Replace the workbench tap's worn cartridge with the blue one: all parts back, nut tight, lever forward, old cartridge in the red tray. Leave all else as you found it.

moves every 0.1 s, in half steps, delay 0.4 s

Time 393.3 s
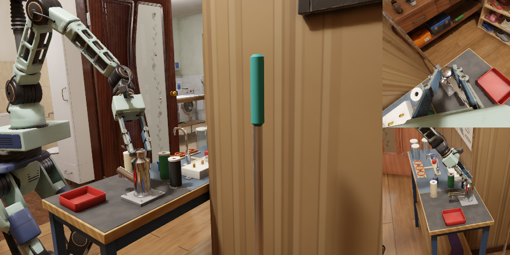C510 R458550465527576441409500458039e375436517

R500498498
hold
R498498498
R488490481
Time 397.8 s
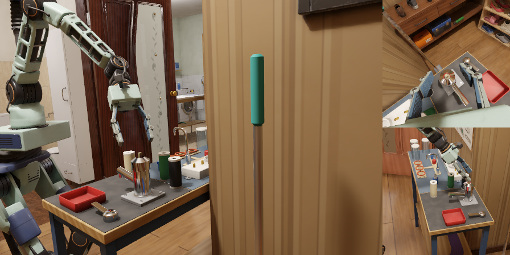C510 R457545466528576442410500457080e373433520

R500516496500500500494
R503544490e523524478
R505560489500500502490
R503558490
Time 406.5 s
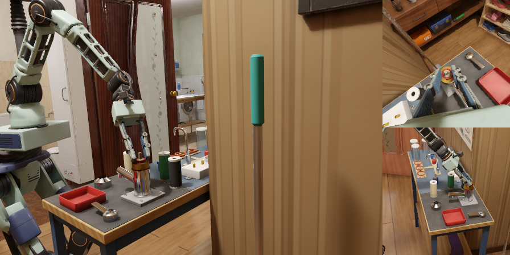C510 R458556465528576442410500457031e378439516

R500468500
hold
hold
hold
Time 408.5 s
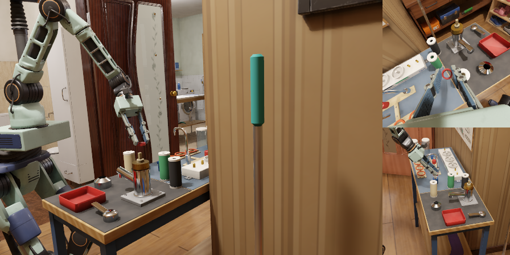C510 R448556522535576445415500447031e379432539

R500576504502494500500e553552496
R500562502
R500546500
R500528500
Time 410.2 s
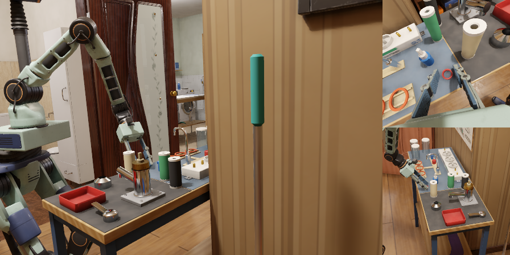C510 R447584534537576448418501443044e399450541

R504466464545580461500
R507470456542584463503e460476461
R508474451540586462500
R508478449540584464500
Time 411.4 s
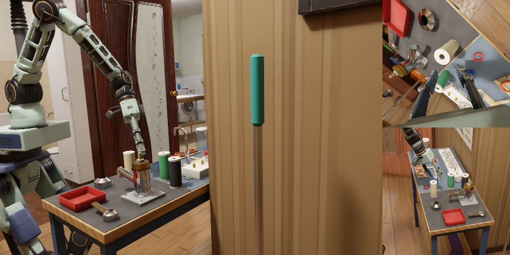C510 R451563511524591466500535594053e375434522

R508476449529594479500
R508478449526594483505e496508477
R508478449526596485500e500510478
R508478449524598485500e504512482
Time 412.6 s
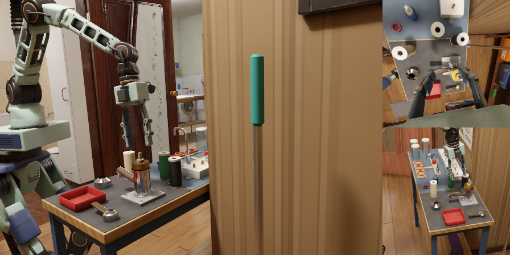C510 R456548477508599488576486436069e376440511

R505516474510598503500e533536492
R503524488506572503500
R500514496502534500500
hold
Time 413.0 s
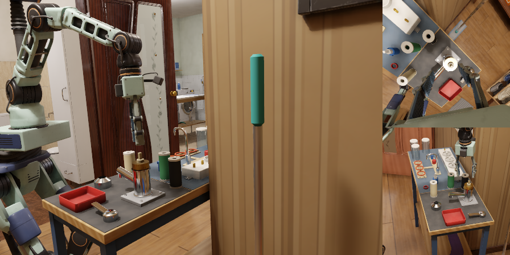C510 R458544467504600496520495402072e381445508

hold
hold
R502530498500498500495
R504558496500498500490
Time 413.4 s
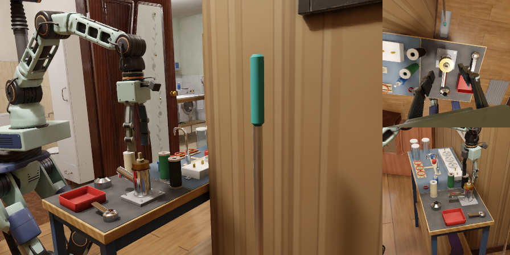C510 R458547464500600500467501406073e386451507

R504566498500500502500
R502552498e520520504
R500528498
R500508500
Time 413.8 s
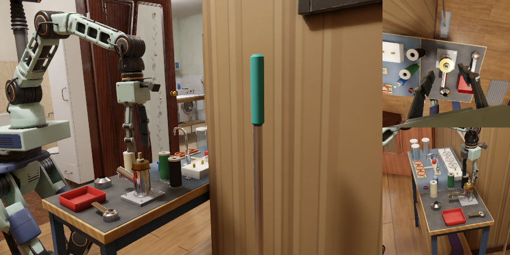C510 R459551464501600500468500405070e387453506

hold
R500500500500500500477
R500500500
hold
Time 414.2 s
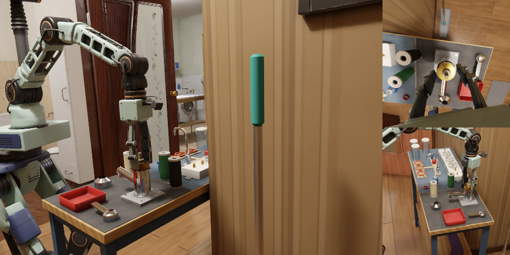C510 R459561463500600500468500405063e390456506

hold
hold
hold
hold
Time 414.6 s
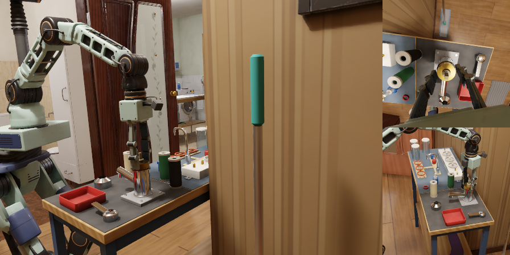C510 R459561463500600500468500405050e390456506

hold
R500500500500468500500
R500500500500434500500
R500500500500412500500
R500500500500398502500
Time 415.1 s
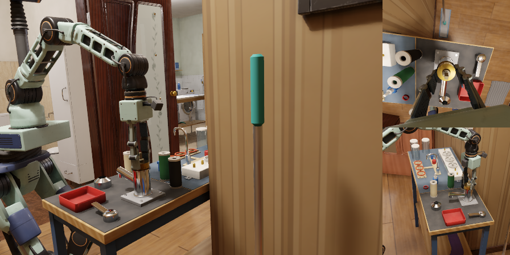C510 R459561463500600500468500405050e390456506

R500500500500394502500
R500500500500392502500e483506474
R500500500500390502500
R500500498502390502500
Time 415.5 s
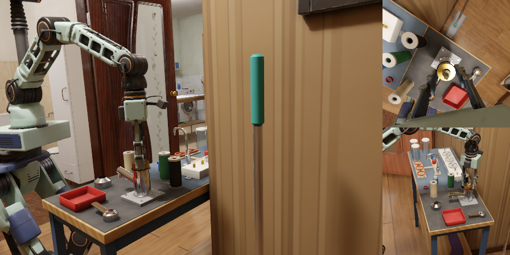C510 R459561463500600500530500404050e388456503

R500500498502392502500
R500500498502392502500
R500500498502392502500e487516474
R500500498502392504500
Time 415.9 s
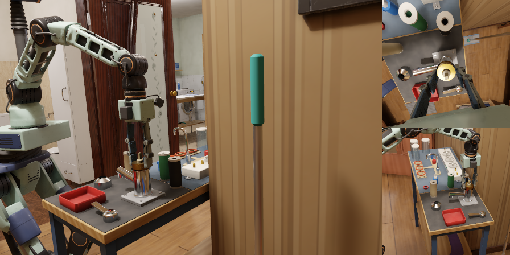C510 R459560463500600499586500449050e385457499

R500500498500390504500
R500500498500392504500
R500500498500390504500e492518479
R500500498498390504500
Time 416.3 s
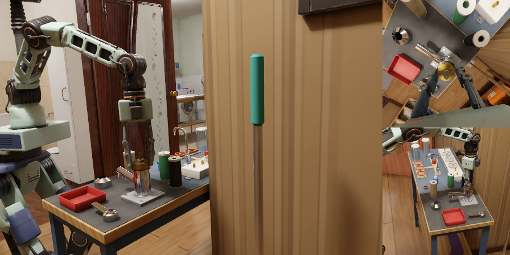C510 R459560463501600500592499539050e381460493

R500500498498392502500
R500500498498392502500e492516483
R500502500498392502500
R500502500498392502500
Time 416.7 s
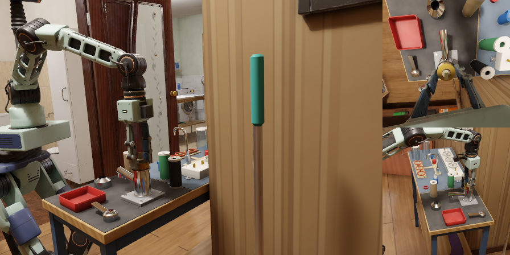C510 R459560463500600501533499595050e379463489

R500502500498392502500
R500502500498392502500e492518483
R500502500500390502500
R500502500500394502500
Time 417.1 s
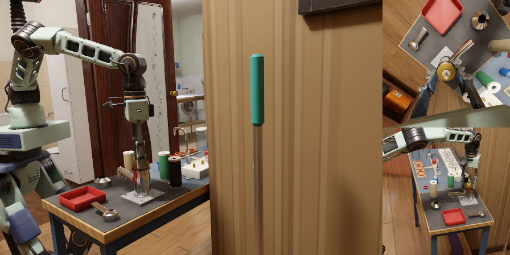C510 R459560463500600501452499588050e377466485

R500502500500406502500
R500502500502426502500
R500502500502458502500
R500502500500486502500
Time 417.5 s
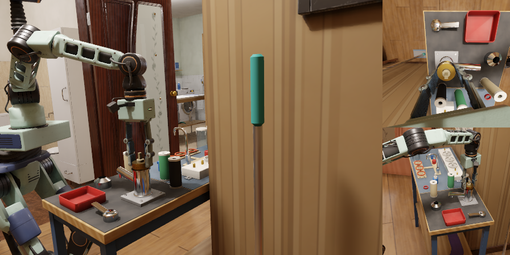C510 R459560463500600499403500524050e375469482

R500502500500498502500
hold
R500502500500500502510
hold
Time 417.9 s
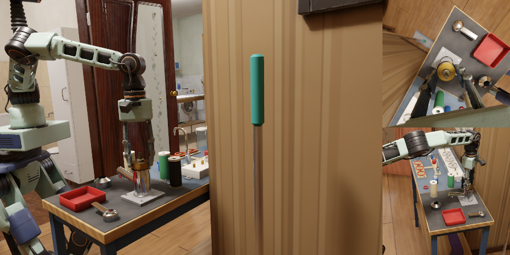C510 R459560463501600500401501489050e374470481

hold
hold
R500500500500506500500
R500500500500536500500e500500500
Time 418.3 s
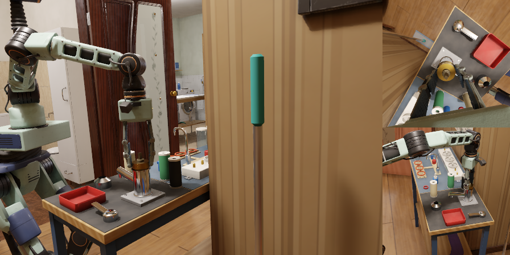C510 R459560463500600500401500489056e374470481

R500500500500568500500
R500500500500592498500
R500498500498604498500
R498498500500608500500e506486515
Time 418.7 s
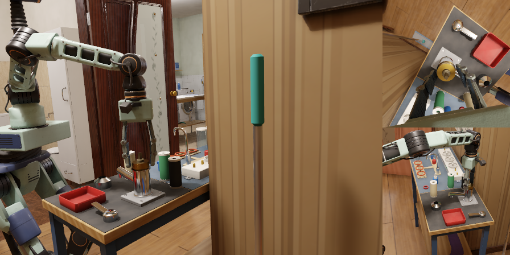C510 R459560463500600500400500500060e375471481

R500500502500608498500
R500500500500610498500
R500498500500610498500
R502500500500610500500e508490515
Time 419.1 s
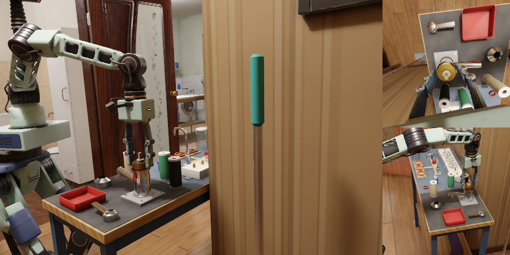C510 R459560463500600500428500569060e376467484

R500500500500608500500
R500500500500608498500
R500498500498608498500
R500500500498608500500e510488517
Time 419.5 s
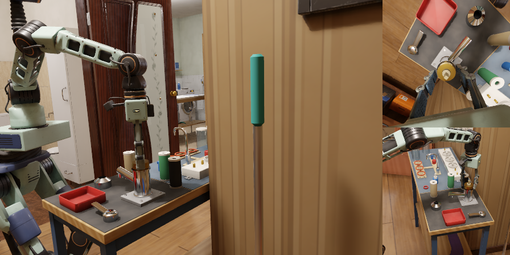C510 R459560463500600500503500600060e378464488

R500500500500610498500
R500500500500608498500
R500498500500608498500
R502500500500608498500
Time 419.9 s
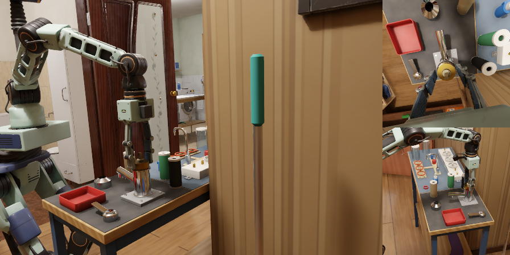C510 R459560463500600500569500573060e380461491

R500500500500606500500
R500500500500598500500e510494517
R500500500498582498500
R500500500498550498500
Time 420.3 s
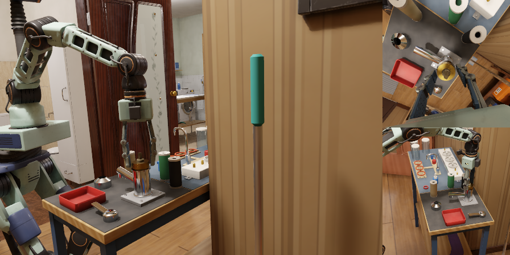C510 R459560463500600501599500487060e383458496

R500498502500516500500
R500500500
R500500500500498500479
R500500500
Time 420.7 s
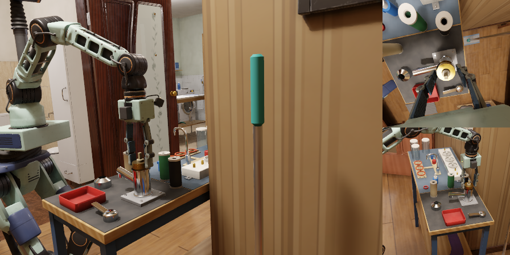C510 R459560463501600500575499434060e385457500

R500500500500500500500
hold
hold
hold
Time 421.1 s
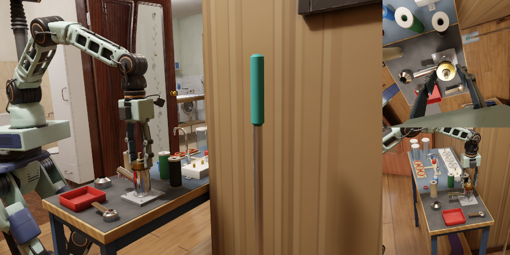C510 R459560463500600500575500434052e385457500

hold
hold
R500500500500468500500
R500500500500434502500
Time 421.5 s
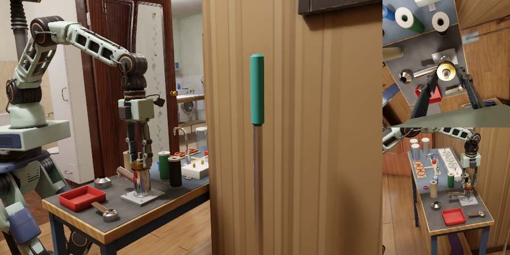C510 R459560463500600500575500434050e385457500

R500500500500412502500e488510479
R500500498502400502500
R500500498502392502500
R500500498502392502500
R500502498500392502500
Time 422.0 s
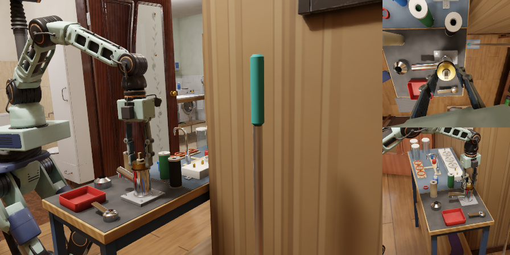C510 R459560463500600499596499470050e384457497

R500502500500390504500e489518477
R500502500500392504500
R500502498500392504500
R500502498500392502500
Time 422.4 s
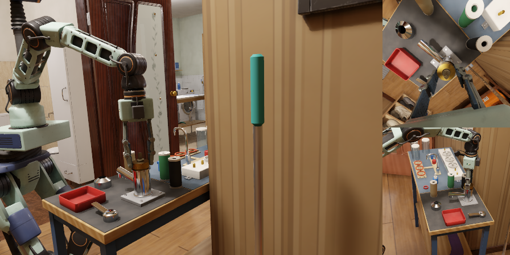C510 R459560463501600501586499550050e381460493

R500502500500390502500
R500502500498390502500e490518481
R500502500498390502500
R500502500500390502500
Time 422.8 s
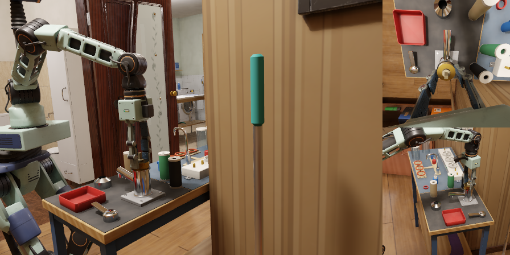C510 R459560463500600501521499598050e379463488

R500502500500392502500
R500502500500392502500
R500502500500390502500e490520483
R500502500500390502500
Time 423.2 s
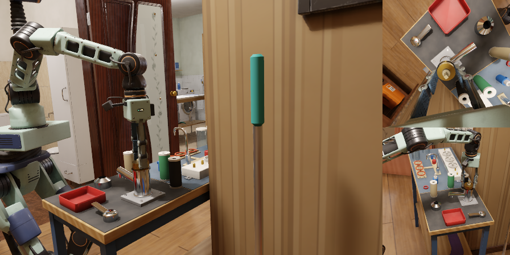C510 R459560463500600500441500581050e377467484

R500502500502390502500
R500502500502390504500
R500502500502392504500e497522488
R500502500500390504500
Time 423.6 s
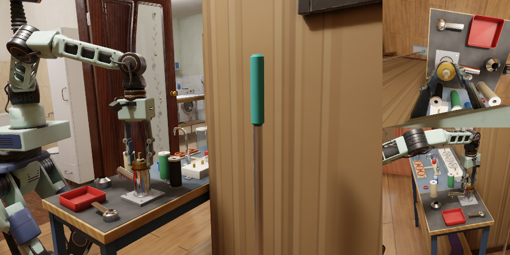C510 R459559463501600499401501511050e374470481

R500502500500392504500
R500502500500406504500e501520492
R500502500500424504500
R500502500498456502500
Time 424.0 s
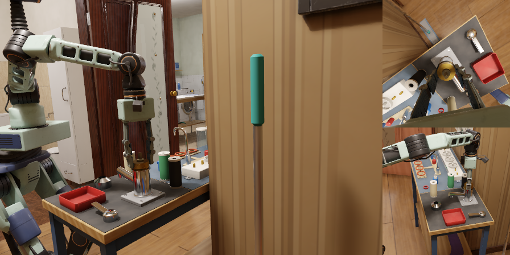C510 R459559463501600500418501442050e373473479

hold
hold
R500502500498500502510
hold
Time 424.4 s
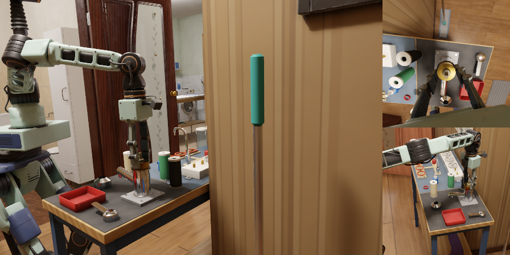C510 R459559463501600501471501404050e372476477

hold
hold
R500500500500506500500
R500500500500532500500
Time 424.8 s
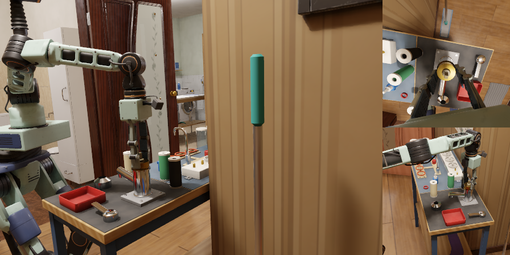C510 R459560463500600501472501404054e373477477

R500500500498562498500
R500498500498586498500e501488506
R500498500500602498500
R500500500500608498500
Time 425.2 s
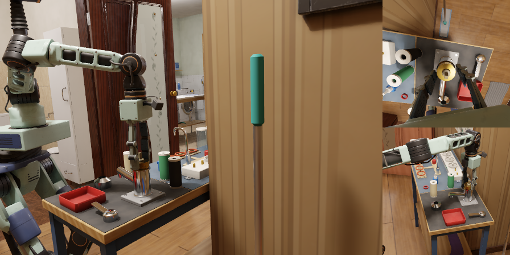C510 R459560463500600500462500408060e373476477

R500500500500610498500
R500500500500610498500e507488509
R500500498500608500500
R500500500500610500500
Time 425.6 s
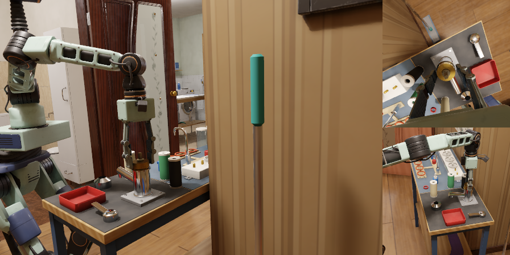C510 R459560463500600500415500448060e373474479

R500500502498608498500
R500498500498608498500e505484513
R500500500500608498500
R500500500500610498500
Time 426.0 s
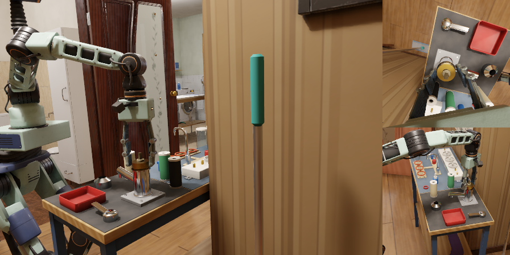C510 R459560463500600500408500538060e376469482

R500500500500608498500
R500498500500610498500
R500500500500610500500e510490515
R500500500500610500500
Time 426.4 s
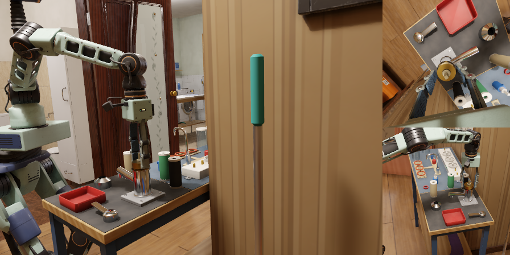C510 R459560463500600500456500590060e377466485

R500500500500608498500
R500498500500608498500
R500500500500608498500e510490517
R500500500498608498500
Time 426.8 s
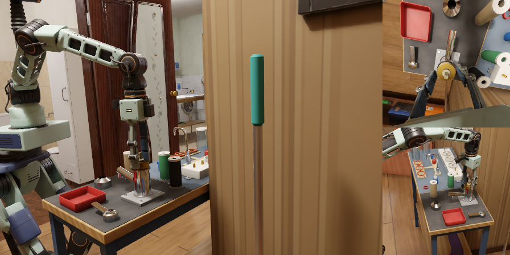C510 R459560463499600500547500588060e380462490

R500500500500610500500
R502498500500610498500
R500500500500604498500e508490517
R498500502500594500500
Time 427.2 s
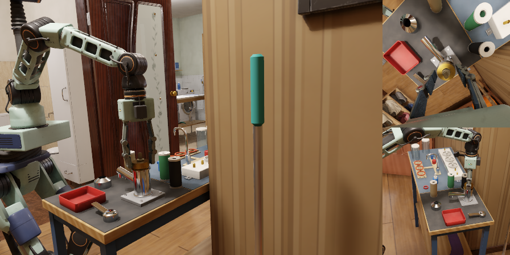C510 R459560463500600500597500525060e382459494

R500500500500576500500
R502500500498544500500
hold
hold
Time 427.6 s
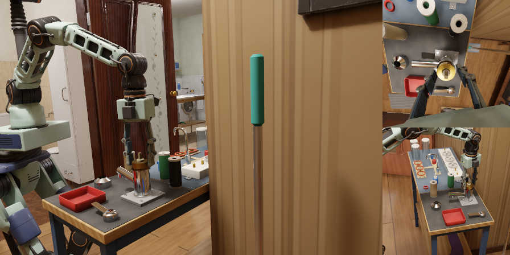C510 R459560463500600501586500449060e385458498

R500500500500498500479
hold
hold
hold
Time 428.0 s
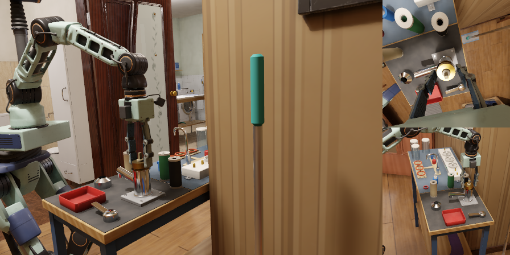C510 R459560463500600500574500433060e386457500

hold
hold
hold
hold
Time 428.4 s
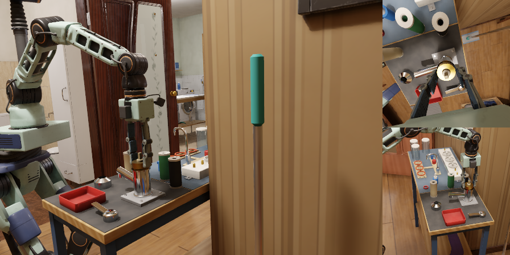C510 R459560463500600500574500433050e385457500

R500500500500470500500
R500500500500436500500
R500500500500412502500e487508476
R500500500500400502500
R500500498502394502500
R500500498502392502500
